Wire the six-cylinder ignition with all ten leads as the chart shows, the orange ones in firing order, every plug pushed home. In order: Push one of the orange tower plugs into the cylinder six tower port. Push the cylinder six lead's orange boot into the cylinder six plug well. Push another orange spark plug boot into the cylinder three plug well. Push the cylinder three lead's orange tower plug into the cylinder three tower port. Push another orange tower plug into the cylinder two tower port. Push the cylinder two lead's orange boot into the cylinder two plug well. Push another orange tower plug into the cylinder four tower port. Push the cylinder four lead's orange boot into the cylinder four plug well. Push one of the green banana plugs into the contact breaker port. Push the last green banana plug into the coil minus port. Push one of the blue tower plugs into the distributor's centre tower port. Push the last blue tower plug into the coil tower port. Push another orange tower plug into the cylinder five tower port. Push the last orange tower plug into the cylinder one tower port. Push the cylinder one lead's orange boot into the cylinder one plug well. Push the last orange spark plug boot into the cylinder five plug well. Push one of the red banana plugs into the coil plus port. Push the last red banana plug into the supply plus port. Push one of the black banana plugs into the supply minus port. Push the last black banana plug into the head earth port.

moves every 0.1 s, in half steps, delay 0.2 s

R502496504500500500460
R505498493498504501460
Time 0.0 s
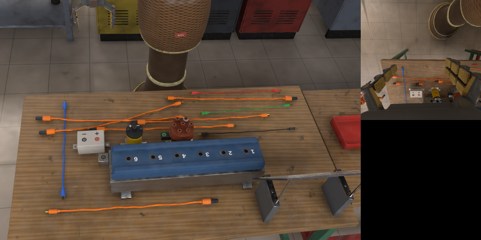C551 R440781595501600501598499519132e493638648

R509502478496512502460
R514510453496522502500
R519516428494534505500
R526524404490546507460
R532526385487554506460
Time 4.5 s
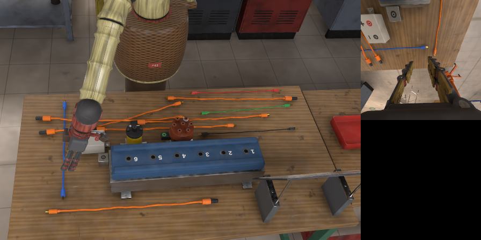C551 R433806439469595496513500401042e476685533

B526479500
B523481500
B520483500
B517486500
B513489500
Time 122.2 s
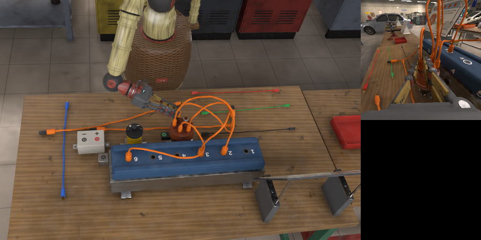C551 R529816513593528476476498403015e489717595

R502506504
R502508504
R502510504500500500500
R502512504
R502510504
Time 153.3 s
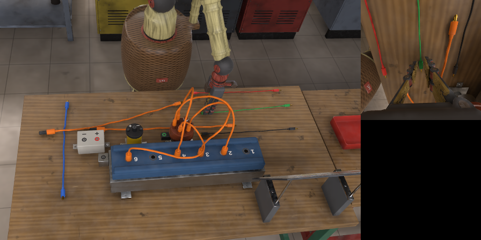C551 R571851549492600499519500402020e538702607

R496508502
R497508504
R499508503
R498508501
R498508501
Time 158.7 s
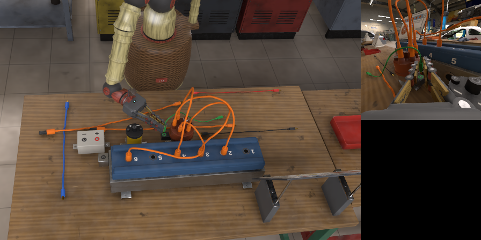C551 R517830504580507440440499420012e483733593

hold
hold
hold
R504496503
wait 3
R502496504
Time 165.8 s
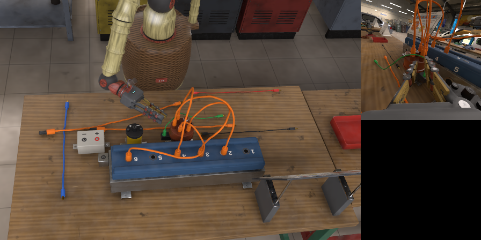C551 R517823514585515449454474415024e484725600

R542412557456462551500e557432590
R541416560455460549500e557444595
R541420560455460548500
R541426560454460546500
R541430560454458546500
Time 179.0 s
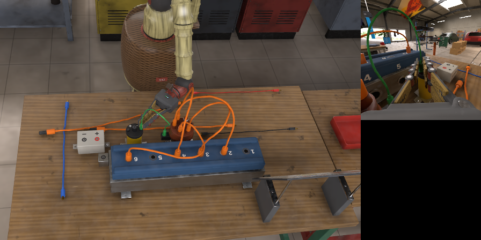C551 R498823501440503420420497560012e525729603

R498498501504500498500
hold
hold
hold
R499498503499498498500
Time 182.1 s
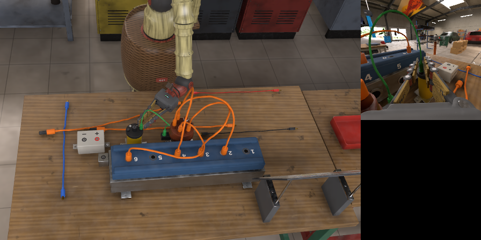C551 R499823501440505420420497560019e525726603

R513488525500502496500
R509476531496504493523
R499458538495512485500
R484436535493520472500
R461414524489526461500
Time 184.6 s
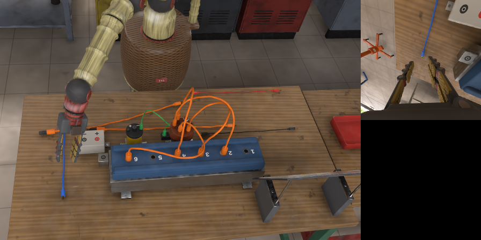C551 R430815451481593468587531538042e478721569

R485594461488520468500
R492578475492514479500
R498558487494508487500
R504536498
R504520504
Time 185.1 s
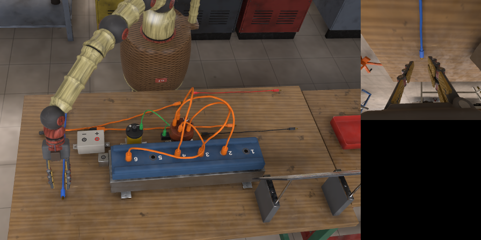C551 R424842437505592461599501515042e465749557

R504508504
hold
hold
hold
hold
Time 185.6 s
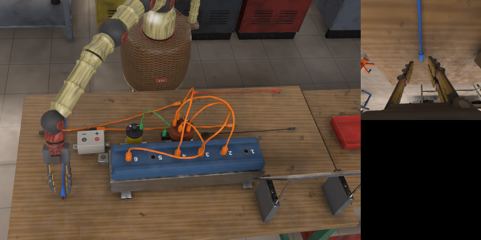C551 R424847437506591460599500514042e464754557

hold
R503494505
R505494506
hold
R504494504
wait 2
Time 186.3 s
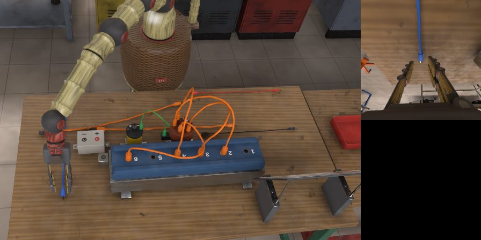C551 R424847437506591460599500514042e464753557

R502496504500500500482
R503500505
R503504505
R503506505503500501500
R503506505
R503506505
R503504505
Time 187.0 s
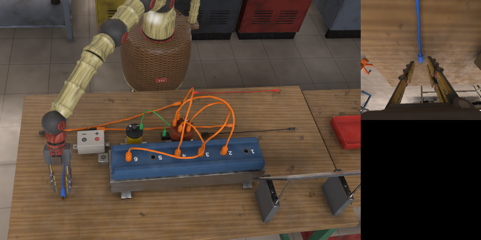C551 R425848438506592461599500514034e464754557

R503504505
R502506504
R502508504
R502508504
R502506504
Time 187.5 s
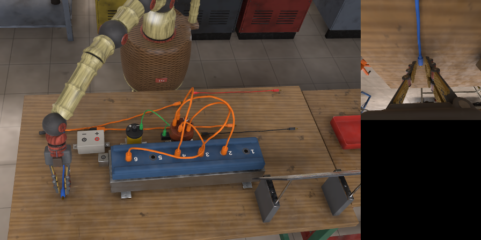C551 R425851438506592461599500514024e464755556

R502506504
R504504503
R504504503
R502496504
hold
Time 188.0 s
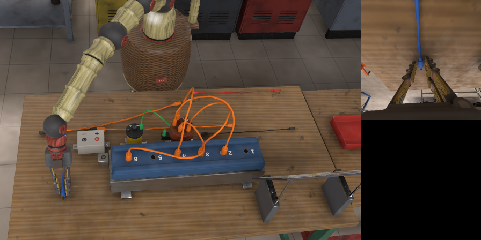C551 R425854438506592461599500514024e464757556

hold
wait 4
R504498503500500500476
hold
hold
hold
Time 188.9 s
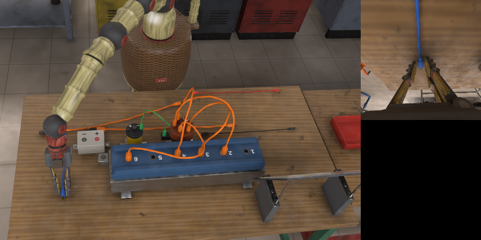C551 R425854438506592461599499514024e464757556

hold
hold
hold
hold
hold
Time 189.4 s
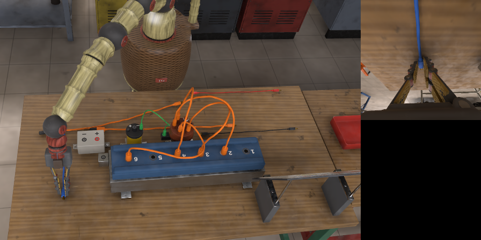C551 R425854438506592461599499514016e464757556

hold
R502492504
R502486504
R502472504501500502500
R504460503501498502500
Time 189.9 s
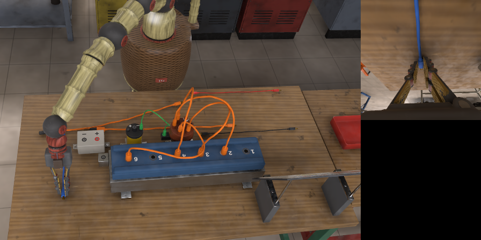C551 R425854438506592461599499514015e464757556

R505446502502496504500
R508438503503496505500
R510420502504494507500
R511406504504492509500
R511390504505490511500
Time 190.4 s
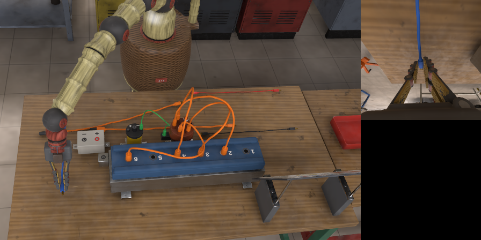C551 R426841438504593463599503517015e465750557

R513382507506488513500
R513372512508486516500
R512366519509484518500
R513362525511484517500
R511364530511484517500
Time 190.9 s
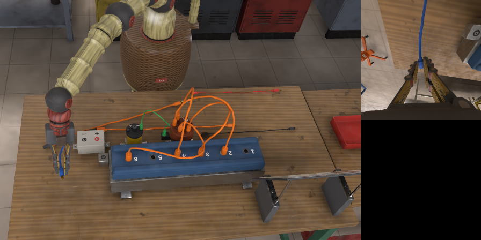C551 R428815438498594467596512527015e470735559

R507366537509484518500
R506366544509484518500
R507368550511484517500
R507372555511484517500
R512386559511484517500
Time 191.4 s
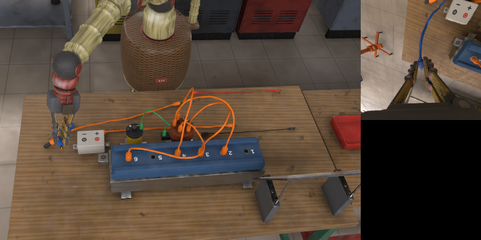C551 R430775447485595473586526544015e476718564

R521400563509484518500
R532418569509484518500
R540434574510484520500
R548456579512484519500
R557474583511484517500
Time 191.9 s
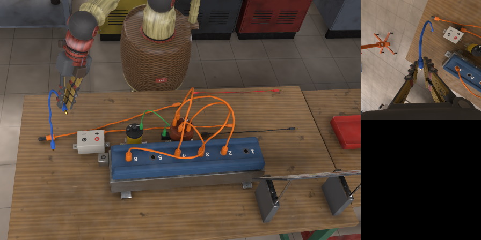C551 R435749464473594477573535558015e485699578

R566494587511484517500
R575510592511484517500
R583526595511484517500
R591534595511484517500
R593538592511484517500
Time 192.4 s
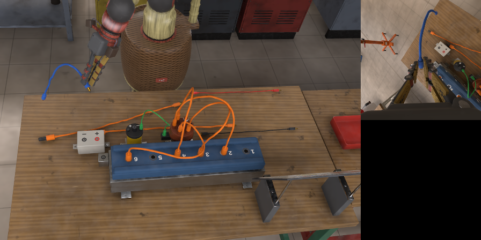C551 R452747487461589479556541571015e499682602

R597540586512482519500
R599544578514482520500
R602546570514480520500
R605546561513480521500
R608546555513478522500
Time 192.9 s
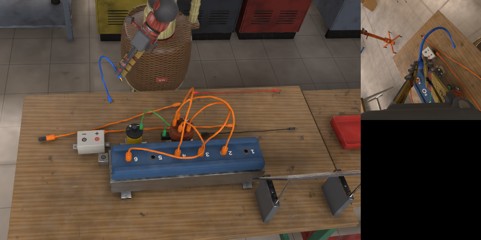C551 R478759510447582479535543583015e510676625

R615550545514478524500
R617552537514478524500
R619552527514476524500
R621552522514476524500
R620556516515476526500
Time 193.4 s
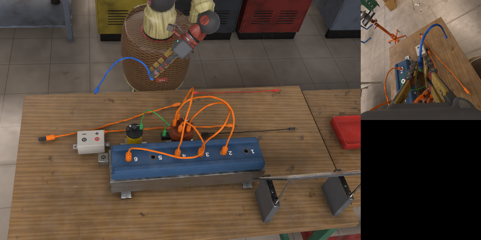C551 R505771522435572476509539592015e517678629

R615560507515476526500
R603562495514474524500
R588562483513474525500
R569562472512476523500
R551560468512478523500
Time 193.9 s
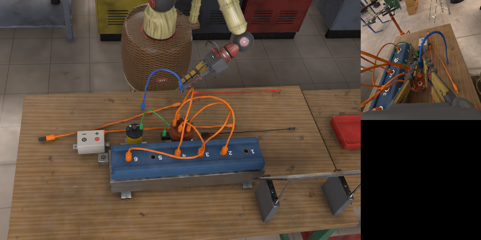C551 R539788524425557467476523594015e536686616

R530556462510480520500
R516552461508482516500
R500546460507484514500
R487540462506486513500
R478532466504490507500
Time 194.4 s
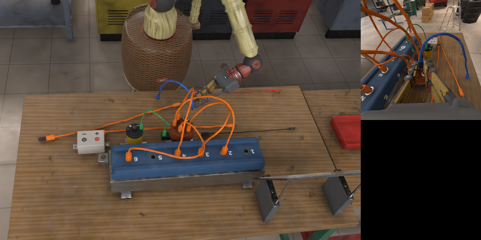C551 R550802516421546458458509590015e552700603

R472524471503494505500
R475516481
R484508490
R489504496
R490502498
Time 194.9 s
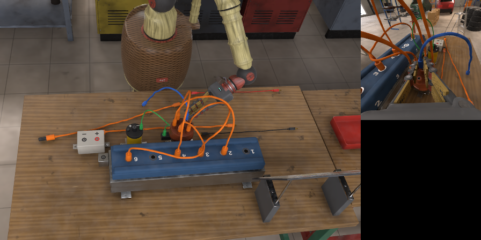C551 R545811507422542454450502587015e554706596

R493500499
hold
hold
hold
hold
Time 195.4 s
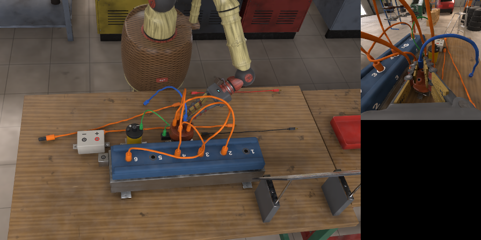C551 R544812506422541454450502587015e553707595

hold
hold
R494498501
hold
R496498500
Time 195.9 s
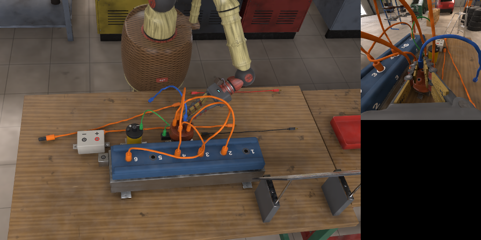C551 R544812506422541454450502587015e553707595

hold
hold
hold
hold
hold
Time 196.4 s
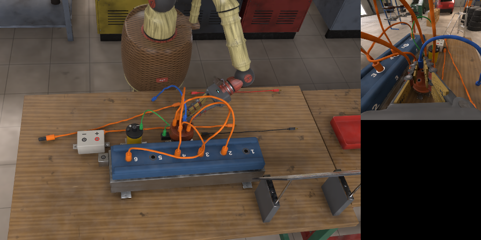C551 R543812506422541454450502587015e553707595

hold
hold
hold
hold
hold
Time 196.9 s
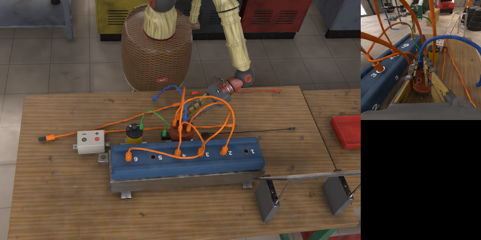C551 R543812506422541454450502587015e553707595

hold
R496500504
R495502507499498503500
R496502506
R496504506499500503500
R495504503
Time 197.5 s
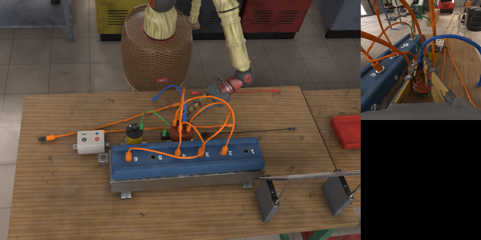C551 R543813506422541454450502587015e553707595

R494504501
R496502500
R496502500
R496504502
R497506504
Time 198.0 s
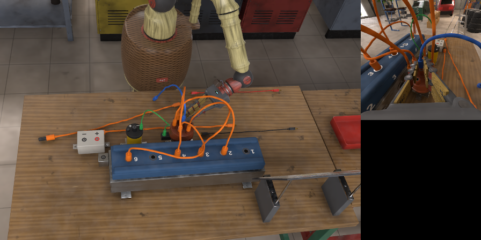C551 R543815506421539453450502586015e554708594

R499508503
R499510503
R499512503
R498510501
R496510502
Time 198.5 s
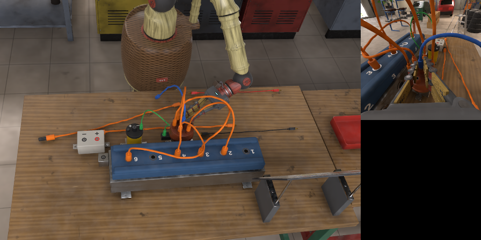C551 R543817506421539453450502586015e555710593

R496512502
R496512502
R496514502
R496510502
R496510502
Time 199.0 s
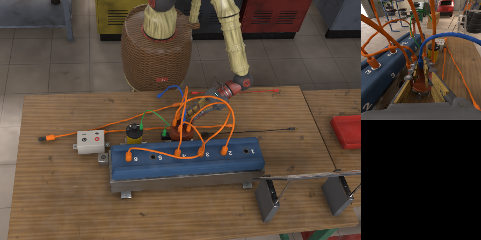C551 R543818506420538453450502586015e555711592

R496512502
R496516502
R496518502
R498498501500500500500
R498498501503500496500
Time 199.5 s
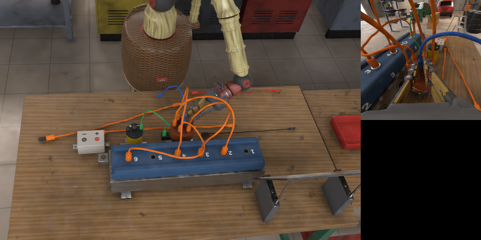C551 R543819506420538453450502587015e556712592

hold
R496498502501498497500
hold
hold
hold
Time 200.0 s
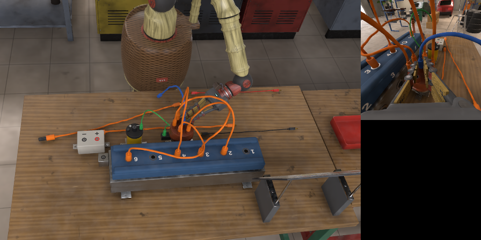C551 R543819506420538454450502587015e555711592

R496498502504498498500
R496496502
R496496502501500497500
hold
R498496501500500500500
hold
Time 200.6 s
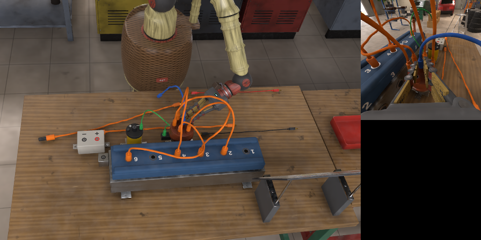C551 R543818506421540453449501586015e555710593

hold
R496496502500500500510
R496496502500500500508
hold
hold
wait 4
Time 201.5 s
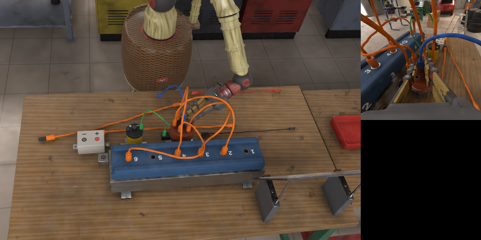C551 R542818506421540453449501586023e555710593

R499496503
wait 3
R499496503
R504492504
R513486512499500498500
R521480519498502496500
R524472530496506493519
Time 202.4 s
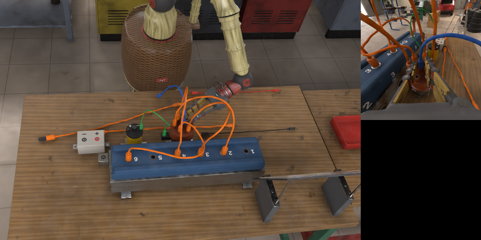C551 R543818507421540453449501586023e555710593

R528460542492514484500
R522444554486524471500
R510432564482534460500
R497426569478542453500
R483420564478548451500
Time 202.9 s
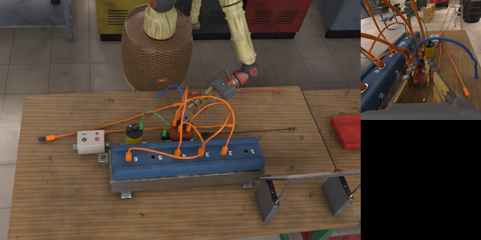C551 R550809516422547458459513590024e554702601

R472420559478552451500
R464424554479556450500
R458428550480558452500
R452432547481558454500
R446440548483560457500
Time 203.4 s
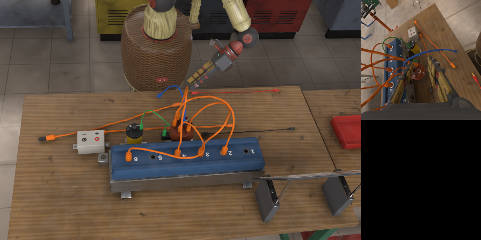C551 R547791531433570475506539592042e534684619

R440446546484564459500
R437458543487566462500
R432472543489566465500
R429488542493568468500
R431506541499570471500
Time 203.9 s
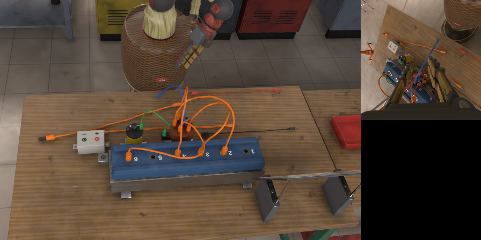C551 R531775545461592493573535559042e515676639

R436524537504570473500
R443540533510568475500
R448552531513568478500
R455560527518568478500
R462566523520568477500
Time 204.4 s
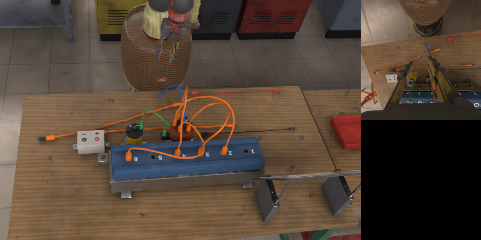C551 R516778554486599507599513505042e510675646

R468570521521568478500
R474572520523566479500
R478572518525566478500
R480572514527566478500
R483574515527564478500
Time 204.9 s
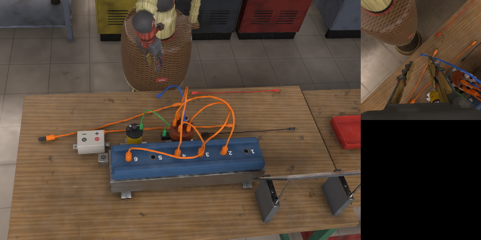C551 R505798561522594525579497439042e506678631

R487574513528564479500
R488574513529564478500
R490572512531562478500
R492572511532562479500
R497572508529556481500
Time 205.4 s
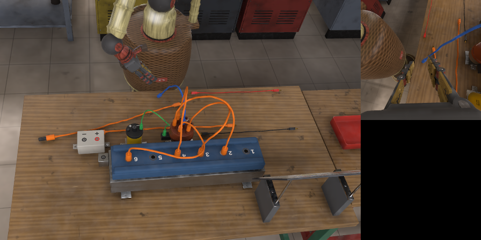C551 R501817563554580525534506406042e491689612

R505568506523546484500
R512560505519534488500
R515550504511520495500
R517538503504510498500
R514522502
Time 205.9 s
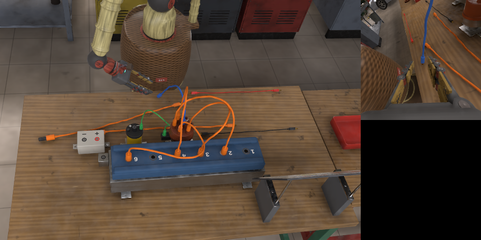C551 R500838565579561510487533406042e474704600

R510510502501502502500
hold
hold
hold
R501498502
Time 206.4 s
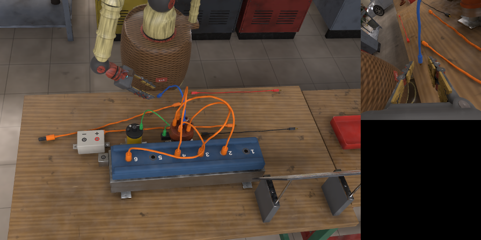C551 R503845565580560508482536408042e473708597

hold
R505498502
R505498502
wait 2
R506498504500500500482
R511500504
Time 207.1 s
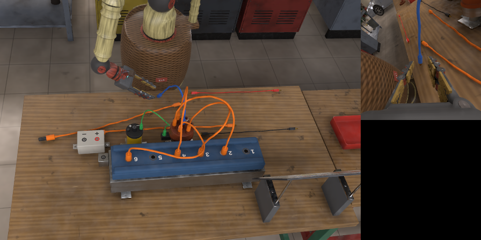C551 R504845565579560508482535408042e473708597

R516504505
R521504505498500501500
R522504504
R522506504
R521508503
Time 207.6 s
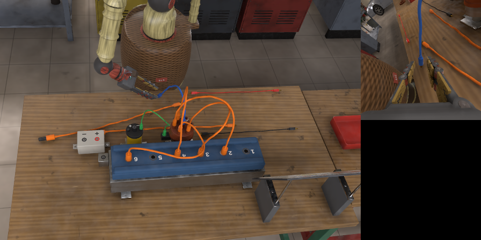C551 R507846565579560508482535408036e474709596

R521508501
R516506501
R513502503
Re507510505
hold
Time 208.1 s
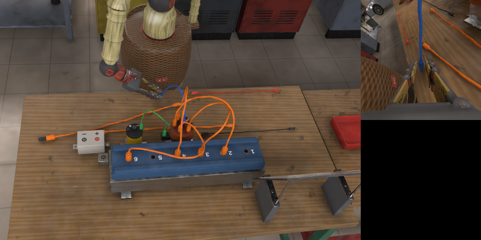C551 R512849565579560508482535408024e477710594

R501498502
hold
R503498501499500498476
hold
hold
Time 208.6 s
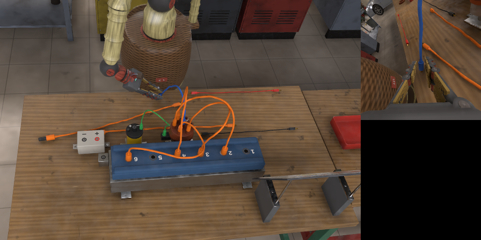C551 R513849565579560508482535408024e477710595

hold
hold
hold
hold
hold
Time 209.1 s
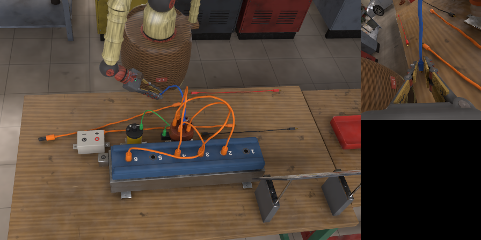C551 R513849565580560508483535408016e477711595

hold
hold
hold
hold
R501488502
